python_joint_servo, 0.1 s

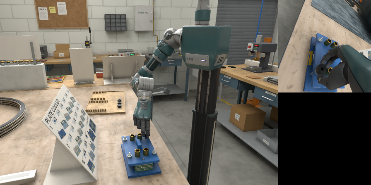R joints 23 31 -45 116 29 -70 17, 462 -6 90, 2 2 -100, 79 61 3, 25, tips 15 29 124, 23 70 125, 6 67 125, -9 40 62, -21 40 56. Torso joints 874. Base. Camera 1042 529 545, -67 -67 -32, -71 71 0
arm.servo_j([0.399, 0.536, -0.790, 2.022, 0.499, -1.218, 0.293])
arm.gripper.move(0.025)
arm.move_thumb(0.015, 0.029, 0.124)
arm.move_index(0.023, 0.070, 0.125)
arm.move_middle(0.006, 0.067, 0.125)
arm.move_ring(-0.009, 0.040, 0.062)
arm.move_little(-0.021, 0.040, 0.056)
torso.move(0.874)
base.move(0.000, 0.000, 0.000)

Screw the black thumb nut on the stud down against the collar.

arm.servo_j([0.540, 0.610, -0.855, 1.901, 0.946, -1.109, -0.234])
arm.move_thumb(0.015, 0.030, 0.124)
arm.move_index(0.023, 0.071, 0.125)
arm.move_middle(0.006, 0.068, 0.125)
arm.move_ring(-0.009, 0.040, 0.063)
